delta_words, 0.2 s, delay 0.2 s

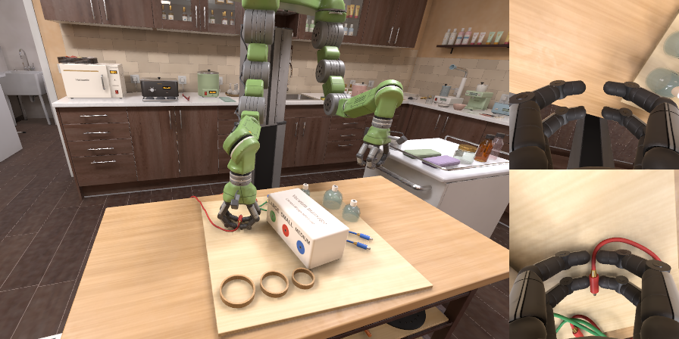R -23 472 627, 0 100 -1, -99 0 10, 6, tips 18 -12 130, 18 11 130, -18 12 131, -18 -13 131. L 437 352 846, 0 100 0, -80 0 -60, 20, tips 18 18 130, 18 -18 130, -18 -18 130, -18 18 130. Base. Camera 479, 2 41 91, 100 -5 0

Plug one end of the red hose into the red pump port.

R down 3 away 1 tipaway 0 close 6t500505500i500494500m500501500r500499500 L right 0 open 1t500500499i500500500m500500500r500500500 B500500500
